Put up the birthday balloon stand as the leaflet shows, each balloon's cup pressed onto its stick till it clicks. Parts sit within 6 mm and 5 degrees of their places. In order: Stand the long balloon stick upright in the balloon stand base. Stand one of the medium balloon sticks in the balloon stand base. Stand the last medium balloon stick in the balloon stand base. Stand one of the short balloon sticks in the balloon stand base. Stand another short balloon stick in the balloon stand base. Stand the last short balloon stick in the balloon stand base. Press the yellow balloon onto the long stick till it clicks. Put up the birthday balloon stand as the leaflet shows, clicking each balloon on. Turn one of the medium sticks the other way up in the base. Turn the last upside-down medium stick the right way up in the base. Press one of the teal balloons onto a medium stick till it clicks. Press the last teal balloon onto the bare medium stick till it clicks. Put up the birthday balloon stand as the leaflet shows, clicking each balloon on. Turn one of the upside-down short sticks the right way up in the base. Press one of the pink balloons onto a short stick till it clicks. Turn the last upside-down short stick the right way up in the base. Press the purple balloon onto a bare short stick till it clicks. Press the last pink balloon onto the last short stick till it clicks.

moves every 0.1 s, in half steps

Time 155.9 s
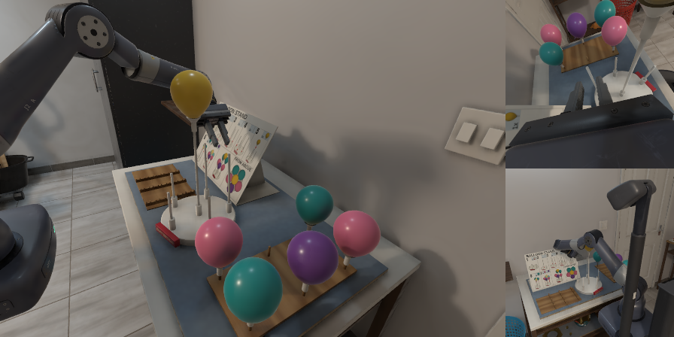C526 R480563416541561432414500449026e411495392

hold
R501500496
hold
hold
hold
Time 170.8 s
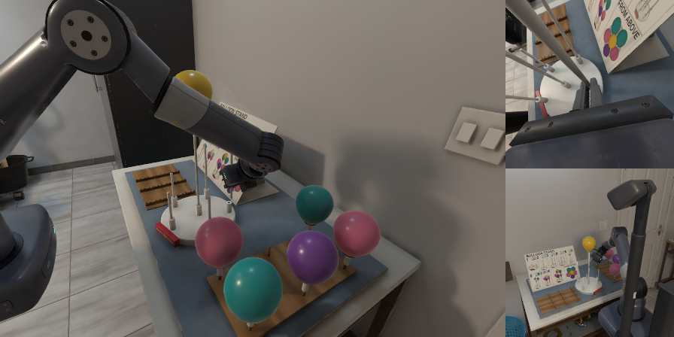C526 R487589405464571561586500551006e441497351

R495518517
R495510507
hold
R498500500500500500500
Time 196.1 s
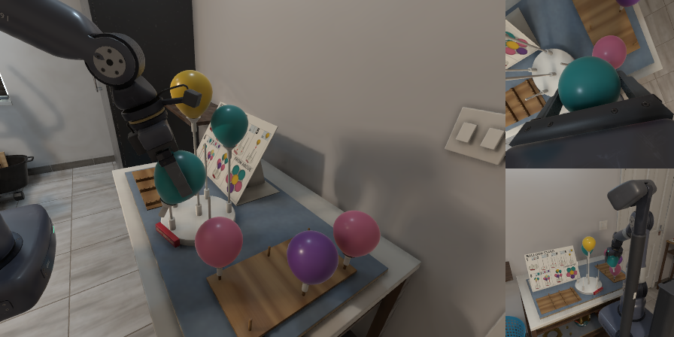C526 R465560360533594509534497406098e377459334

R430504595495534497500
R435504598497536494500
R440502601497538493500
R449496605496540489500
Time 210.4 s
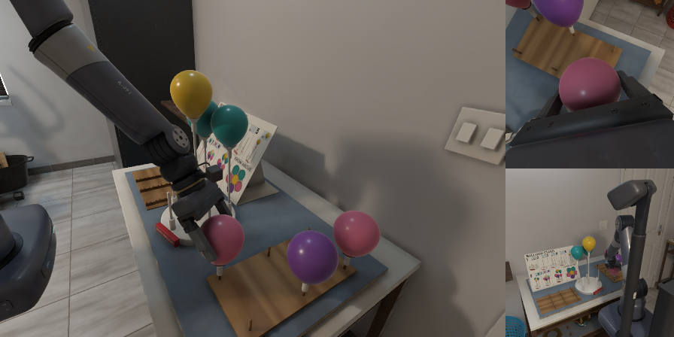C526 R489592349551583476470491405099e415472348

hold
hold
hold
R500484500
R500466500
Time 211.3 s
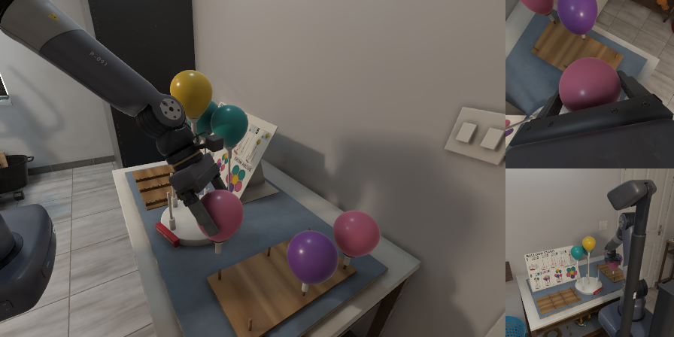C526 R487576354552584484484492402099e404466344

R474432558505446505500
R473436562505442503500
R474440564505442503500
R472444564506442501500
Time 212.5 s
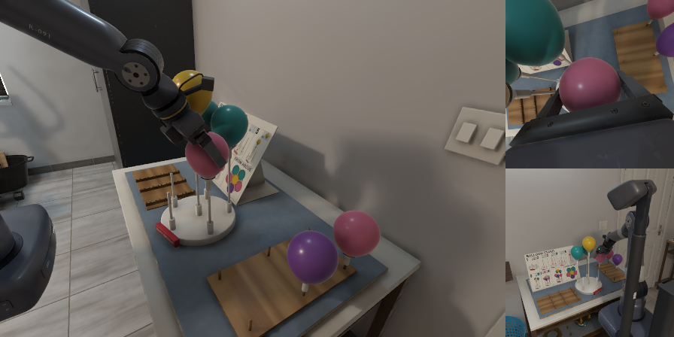C526 R477557382544583534561500421099e385460338

R503512504
hold
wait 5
R498502500
R496504503
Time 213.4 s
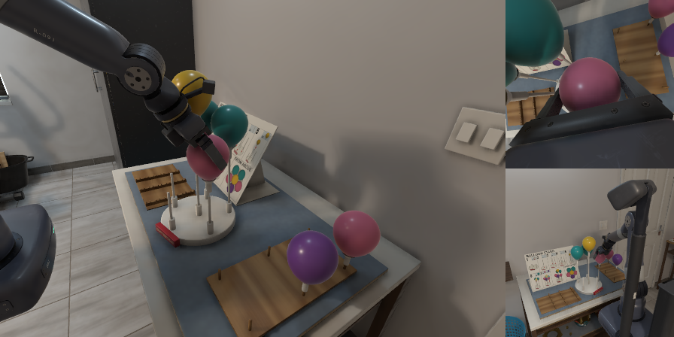C526 R478558382544583533561500420099e387461338

R493506503
R493508503
R494508503
R496510501
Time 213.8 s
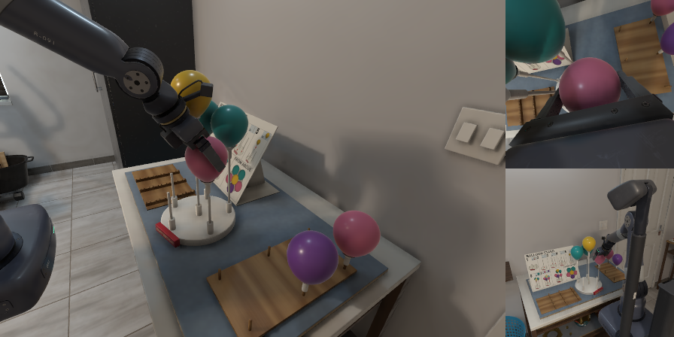C526 R477560383544583533561500420099e387461339

R498510500
R500510500
R502508500
R504506501
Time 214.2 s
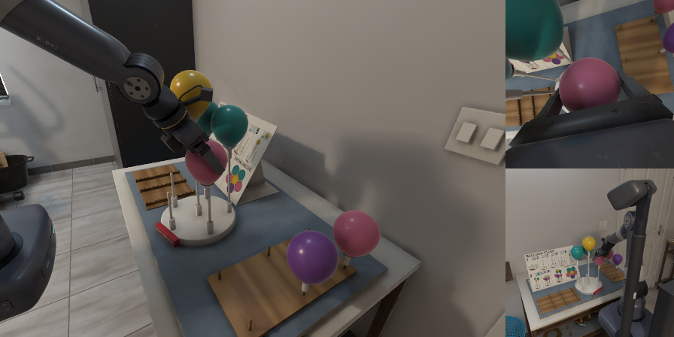C526 R476562383544583533561500420099e388461339

R504504501
R504504501
R502504500
R500506500
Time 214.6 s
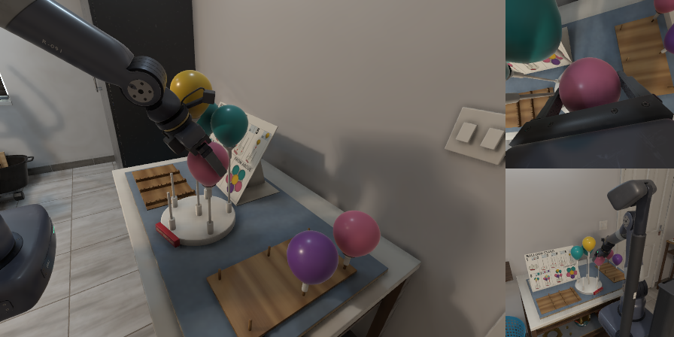C526 R477563384544583533561500420099e390461340

R498508498
R498510498
R498510498
R500512498
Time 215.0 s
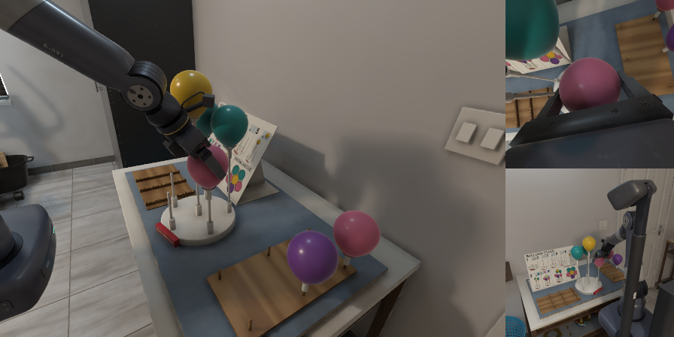C526 R477565384544583533561500420099e391462340

R500510498
R500510498
hold
R500500498
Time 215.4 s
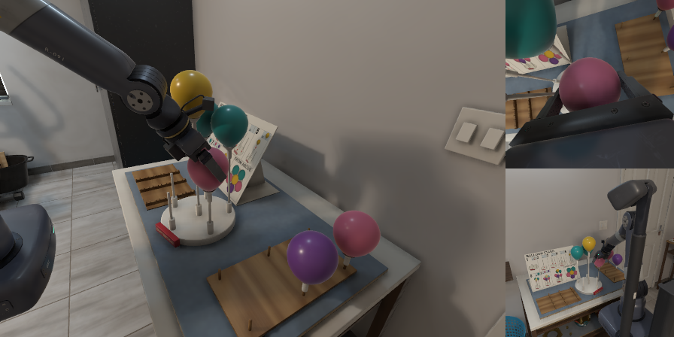C526 R477566384545583534561500420099e392462341

hold
R500500500
hold
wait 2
R498498498500500500492
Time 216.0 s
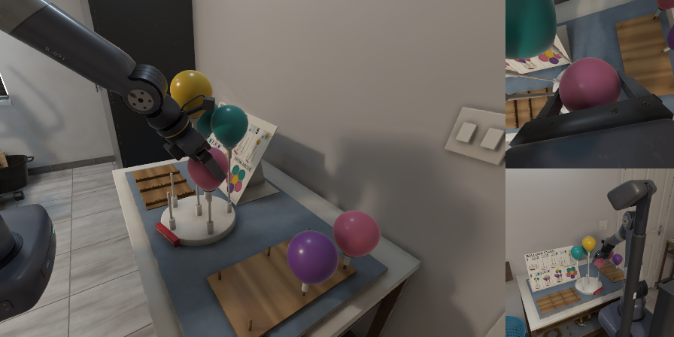C526 R477566384544583533561500420099e392462341

R498496498
hold
R502500500
R502504500
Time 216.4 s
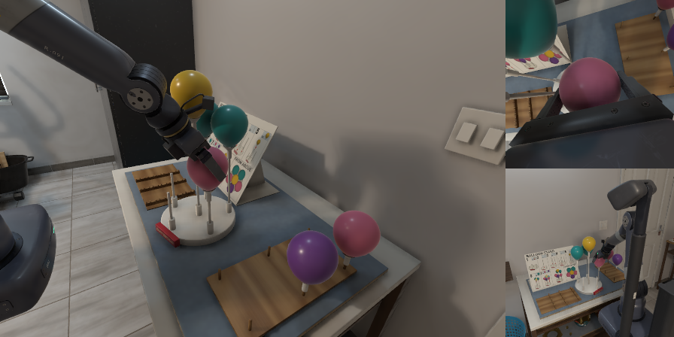C526 R477566384544583533561500420098e391462341

R500504498
R498508498
R498512498
hold
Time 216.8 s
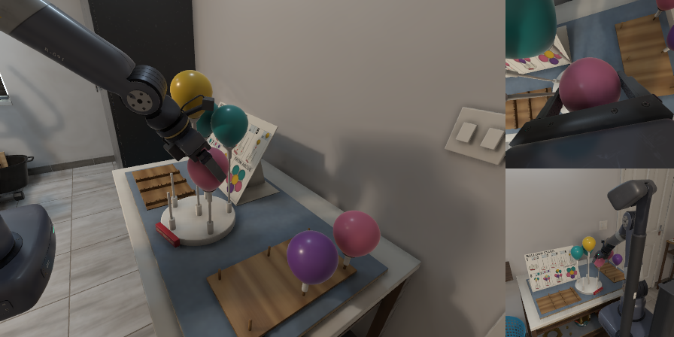C526 R477566384545583534561500420098e392462341

hold
R500512500
hold
hold
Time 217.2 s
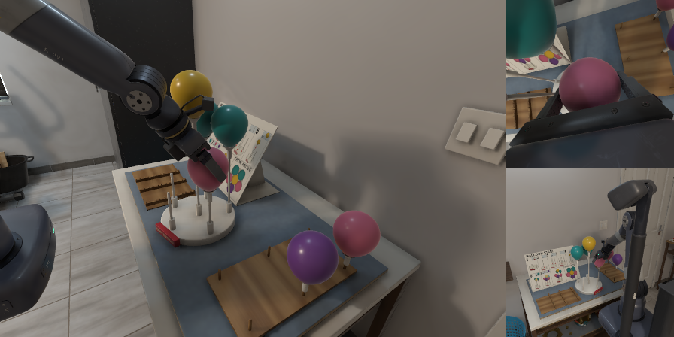C526 R477566384545583534560500420098e392462341

R498516498497500505500
R498518498
R498522500500498502500
R498526500502498498500
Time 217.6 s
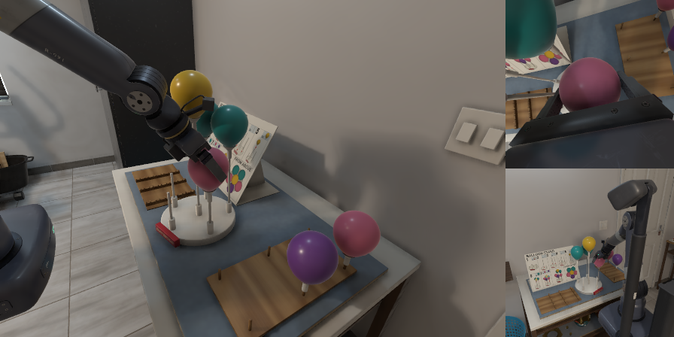C526 R478566384545582535561500421098e392462341

R498528498502500502500
R496530499500500508500
R496532499495500507500
R496534499493500503500
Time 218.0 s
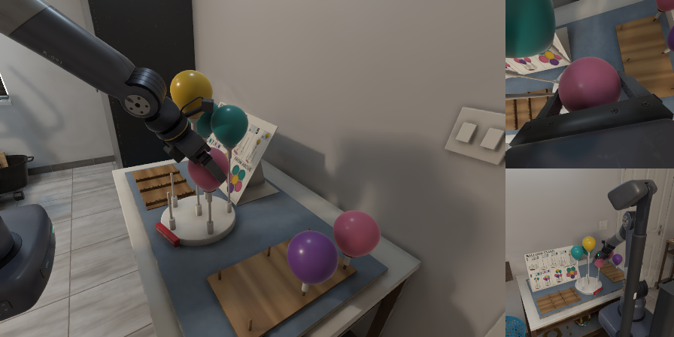C526 R478567383546582534561499420099e392462341

R496534501
R496532501499500506500
hold
hold
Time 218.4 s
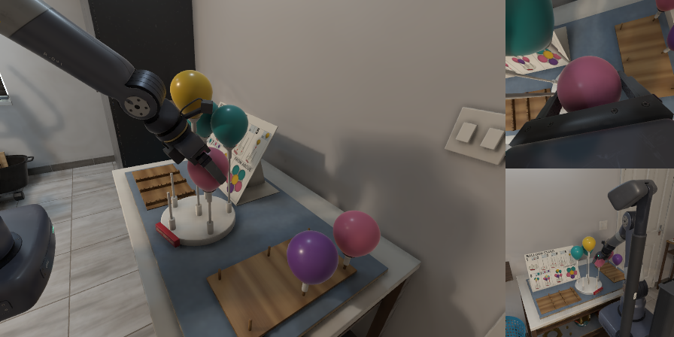C526 R477568383546582534560499420098e393462341

hold
R498498500498500502500
R500470498500500500500
R499454494500498498500
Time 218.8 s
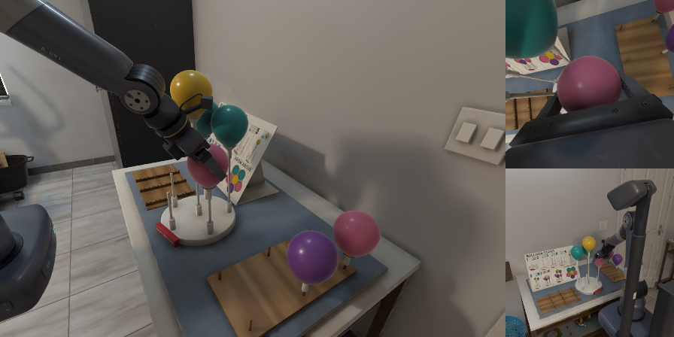C526 R477564383546582534561499420098e390462340

R489460484
R475482474498496498500
R464498470496492501500
R456502482496490501500
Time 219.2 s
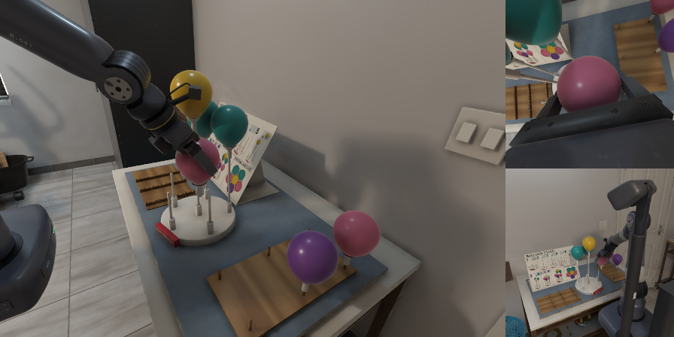C526 R471560378545583534564497423098e383460337

R449498501496490503500
R442492527499488504500
R432486550501486504500
R423484568501482504500
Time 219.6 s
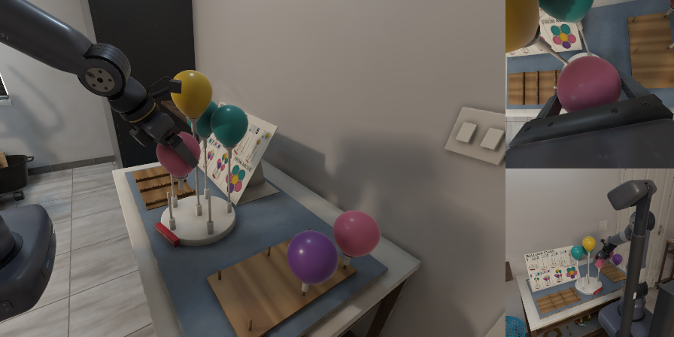C526 R458558386540584538571498430098e375459334

R415484577501478506500
R430484583503478506500
R449484585505480503500
R470486577504484501500
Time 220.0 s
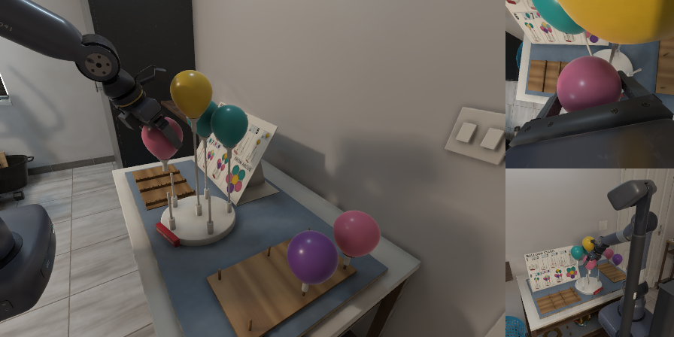C526 R445555401532584543580500440098e371459333

R484490564502488500500
R497498549502490498500
R505508536
R506516521502496500500
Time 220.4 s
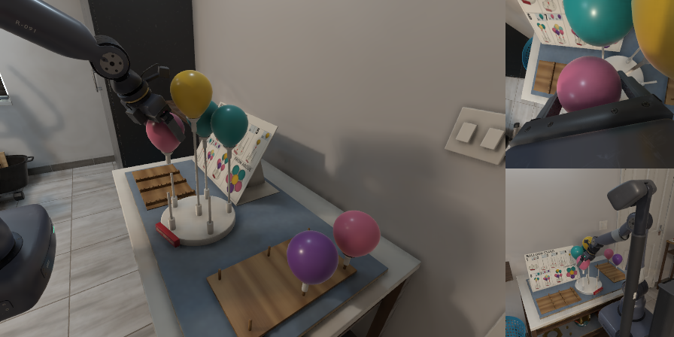C526 R443556414530583546584500446098e375459337

R506518511500498500500
R505512503
hold
R500500498
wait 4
R500502498
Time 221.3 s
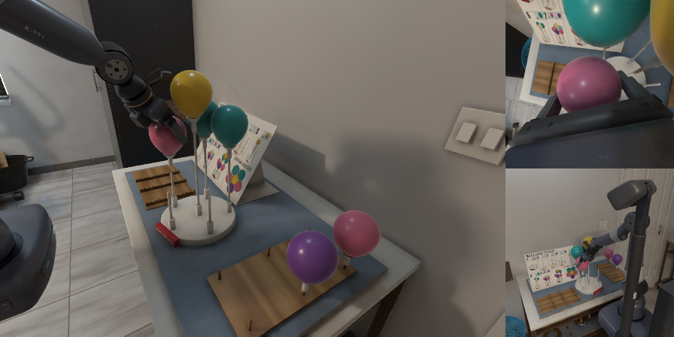C526 R444558415529584546584500446098e377459339

R499506496502500498500
R499508494
R499510494
R497510494
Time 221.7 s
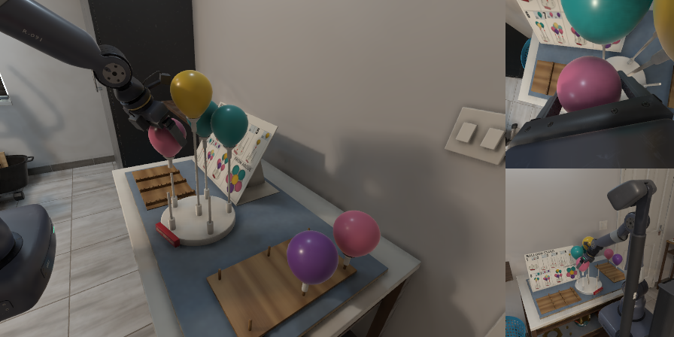C526 R444559414530583547584499447098e377460340

R497510494500500498500
R499510494
R499510496
R500510498
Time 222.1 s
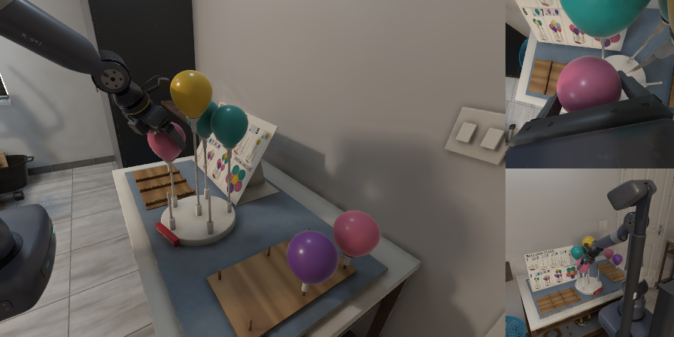C526 R444562413531583547584499447098e378460340

R500510500
R502508500502500500500
R502506502
R502504502
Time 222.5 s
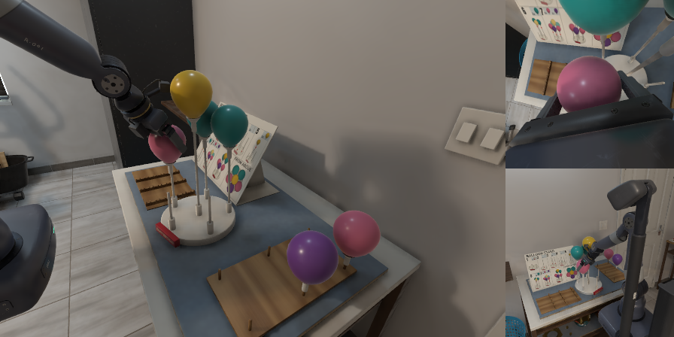C526 R444564413531582547584499446098e379460341

R503504504
R502506502
R502506500
R500506498
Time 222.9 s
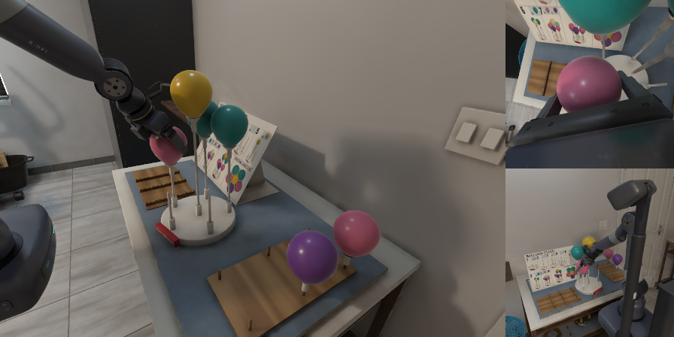C526 R444565414531582547584499446098e380460343

R499508496
R500510498
R500512498
R500512498
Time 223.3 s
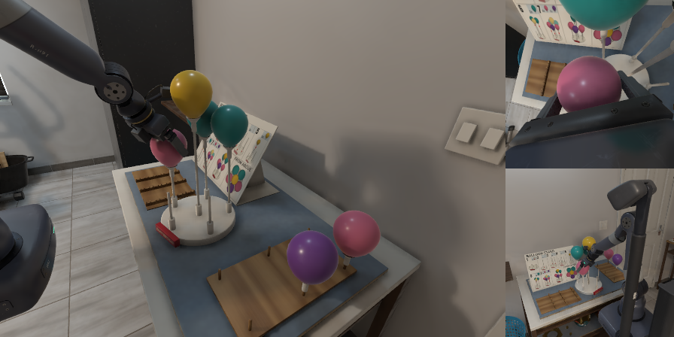C526 R444567414531582547584499446098e382460344

R500510498
R500500498
hold
hold
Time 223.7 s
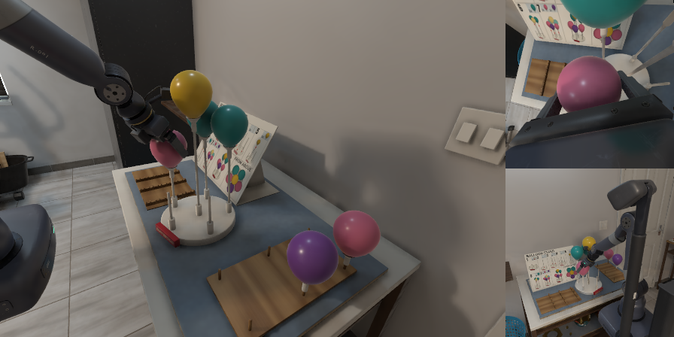C526 R444568414531582547584499447098e382460344

hold
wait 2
R500498498
R500496498
hold
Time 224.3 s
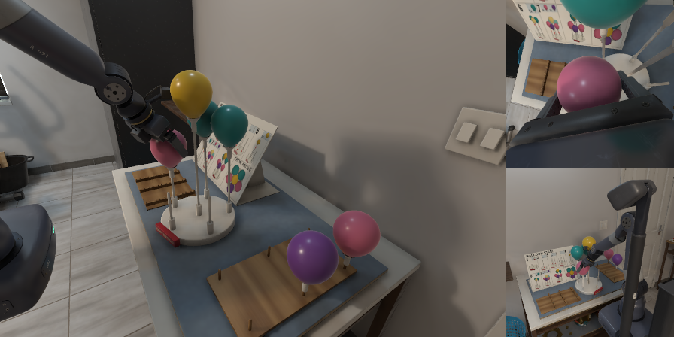C526 R444567414531582547584499446098e382460344

R500500500
R500504500
R500504498
R500508498
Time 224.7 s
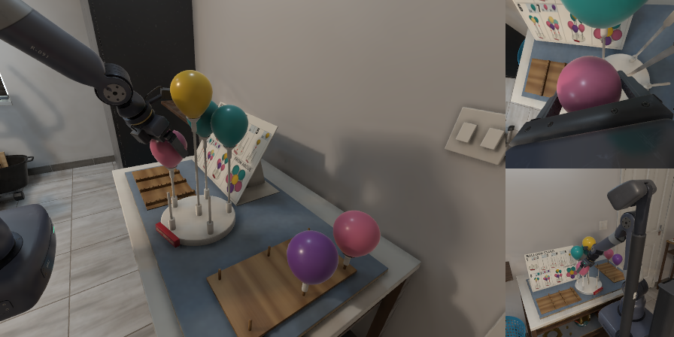C526 R444568414531582548584499447098e382460344

R500512498
hold
hold
hold
R500516498496500503500
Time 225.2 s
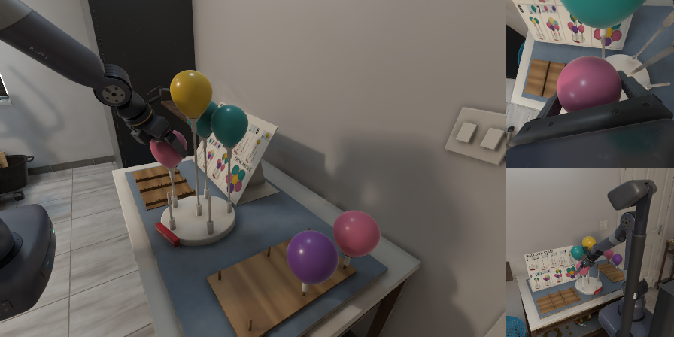C526 R444568414532582548584499446098e382460344

R500518498494500503500
R498522498498498502500
R498524498502498500500
R497528496500500502500
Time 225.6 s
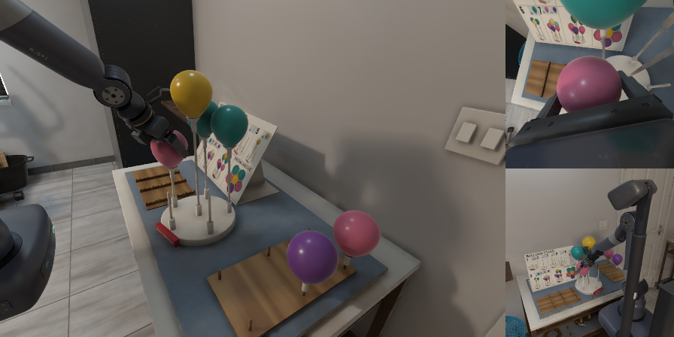C526 R444568414533581549585498447098e382460344

R495530497497500507500
R496532499493500505500
R496532499492500501500
hold
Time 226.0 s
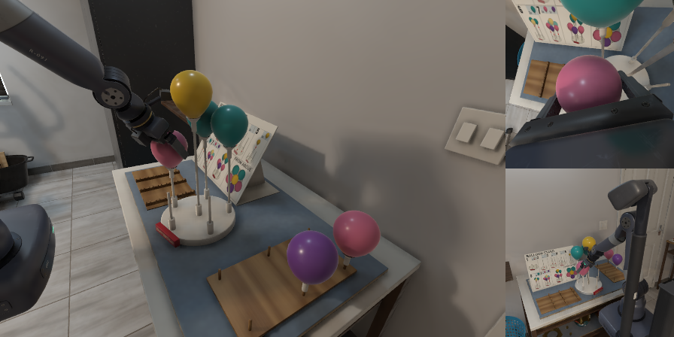C526 R445568414533581548584497446099e383461345

R496532499497498505500
hold
R496530501497500507500
hold
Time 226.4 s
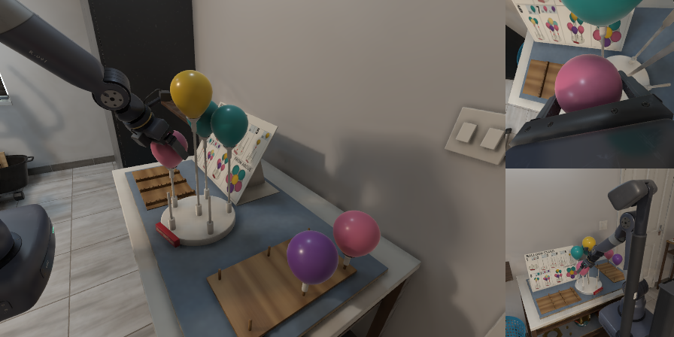C526 R445569414533581549584498446099e383461345

R496526501
R494520501
R496494501499500504500
R498468500502500500500
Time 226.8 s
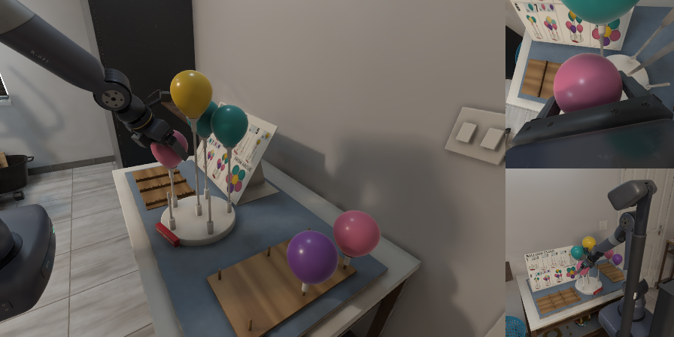C526 R445569413533581547584497446098e382461345

R501454496504502499500
R501460482502506500500
R500480465500514500500
R500492449500520500500
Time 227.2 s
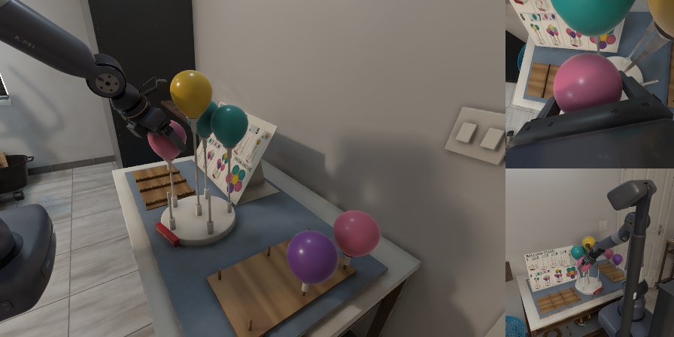C526 R445562411535581548583497444098e376459338

R511494431500528500500
R525494416498538502500
R548494407498546502500
R567496404496552503500
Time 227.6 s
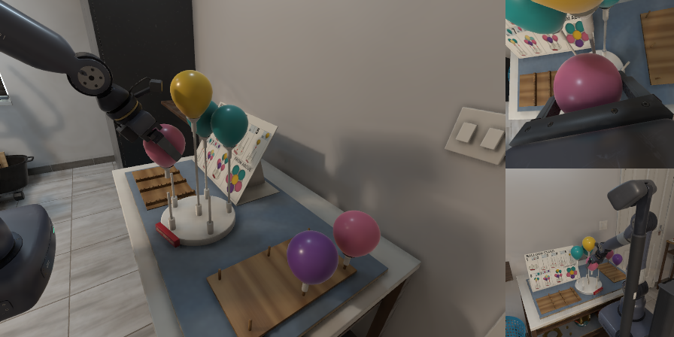C526 R450560393546581536564498423098e371459333

R577510402496558503500
R579526403496560503500
R580536405496558503500
R576540408498558502500
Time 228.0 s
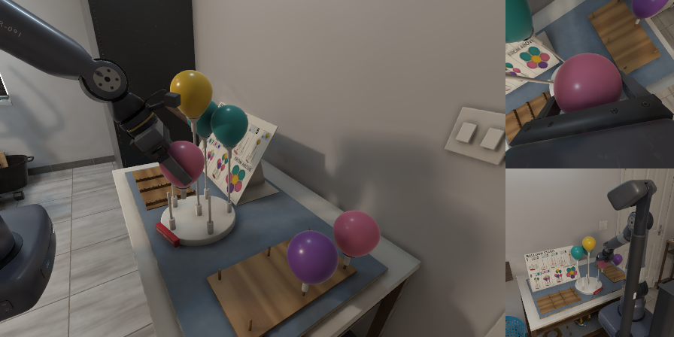C526 R466565373554583514527498404098e378459337

R574544409498558500500
R571546411498556498500
R562544421500550498500
R554542433499542496500
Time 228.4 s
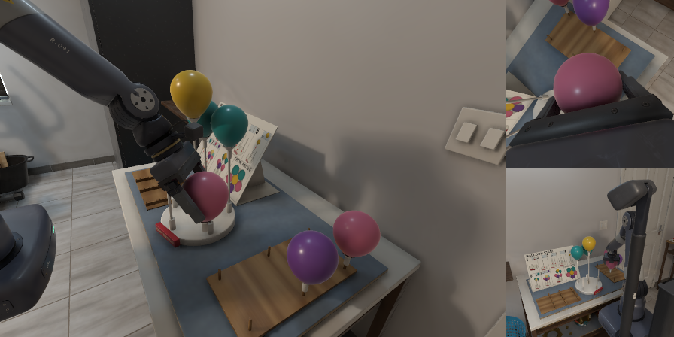C526 R481575355554583491487498401098e395463341

R543542449499530496500
R532540465500520498500
R521532482
R513524491500504500500
